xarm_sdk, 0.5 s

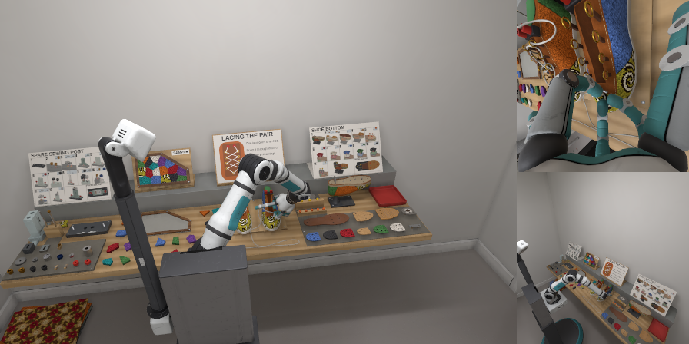R 540 -303 99, 44 48 -76, -75 -27 -60, 13, tips 0 -14 133, 112 -36 129, 9 12 133, -9 12 133, -113 -37 129. Base. Camera -838 -131 1203, 85 -6 -53, -10 -99 -5
arm.set_servo_cartesian([540.3, -302.9, 98.9, -141.6, 14.1, -59.2])
arm.set_gripper_position(70)
arm.move_thumb(0.0, -14.2, 133.0)
arm.move_index(112.4, -36.3, 129.3)
arm.move_middle(8.7, 11.6, 132.6)
arm.move_ring(-8.9, 11.9, 133.0)
arm.move_little(-112.7, -36.6, 129.0)
base.move(0.0, 0.0, 0.0)

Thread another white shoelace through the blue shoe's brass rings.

arm.set_servo_cartesian([545.8, -299.9, 89.9, -145.9, 8.8, -71.6])
arm.set_gripper_position(71)
arm.move_thumb(0.0, -14.0, 133.0)
arm.move_index(112.5, -36.2, 129.3)
arm.move_middle(8.2, 11.8, 132.8)
arm.move_ring(-8.9, 12.1, 133.2)
arm.move_little(-112.9, -36.7, 128.8)
base.move(0.0, 0.1, 0.0)
